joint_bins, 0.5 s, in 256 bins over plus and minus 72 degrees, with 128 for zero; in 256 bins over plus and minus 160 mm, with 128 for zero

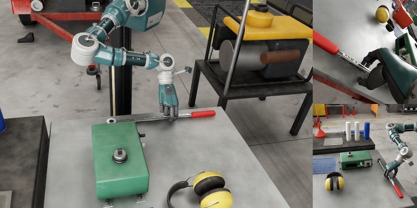R joints 30 78 -53 125 31 -82 97, 431 -350 915, 0 0 -100, 71 -71 0, 34, tips 15 22 124, 24 71 125, 6 71 125, -10 40 66, -22 39 60. Torso joints 750. Camera 840 -1214 1660, -39 71 -59, 85 53 7

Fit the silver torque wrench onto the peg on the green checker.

128 128 128 127 129 128 127 63 128 132 128 128 125 128 128 123 128 128 128 128 128 128 128 128
